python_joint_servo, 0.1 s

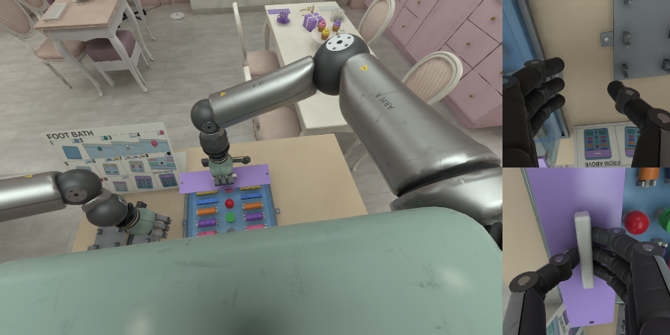R joints 88 1 -111 95 -69 -4 4, 420 56 149, 0 0 -100, -100 0 0, 8, tips 0 -14 144, 23 12 146, 0 12 146, -23 12 146. L joints 84 72 -124 137 -62 -29 46, 269 312 119, -1 0 -100, 20 98 0, 47, tips 0 33 145, 23 -31 146, 0 -32 147, -23 -31 146. Torso joints 848. Base. Camera 118 -6 776, 46 -6 -88, -12 -99 0
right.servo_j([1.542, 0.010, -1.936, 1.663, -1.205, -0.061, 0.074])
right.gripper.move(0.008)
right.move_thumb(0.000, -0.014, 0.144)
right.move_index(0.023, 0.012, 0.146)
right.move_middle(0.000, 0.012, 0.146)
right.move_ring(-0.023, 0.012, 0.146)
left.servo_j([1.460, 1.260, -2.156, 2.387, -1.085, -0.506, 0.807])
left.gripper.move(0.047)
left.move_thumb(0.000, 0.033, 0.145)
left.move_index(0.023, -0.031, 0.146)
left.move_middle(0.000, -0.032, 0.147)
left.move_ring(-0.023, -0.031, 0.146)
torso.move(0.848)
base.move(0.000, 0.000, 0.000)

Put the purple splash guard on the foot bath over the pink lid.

right.servo_j([1.542, 0.013, -1.936, 1.667, -1.205, -0.063, 0.075])
right.gripper.move(0.000)
right.move_thumb(0.000, 0.009, 0.132)
right.move_index(0.023, -0.002, 0.140)
right.move_middle(0.000, -0.001, 0.141)
right.move_ring(-0.023, -0.001, 0.141)
left.move_middle(0.000, -0.032, 0.146)
